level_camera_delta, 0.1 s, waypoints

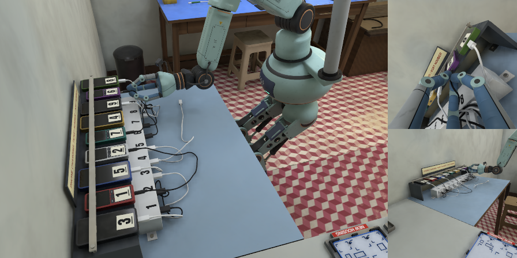R -212 560 836, -96 3 -29, 3 100 1, 0, tips 0 -9 149, 3 2 143, -6 7 146. Base. Camera 672, 0 66 75, 100 0 0

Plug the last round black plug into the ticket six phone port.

R497501500500500499502t500514494i485490489m511486490 B500500500
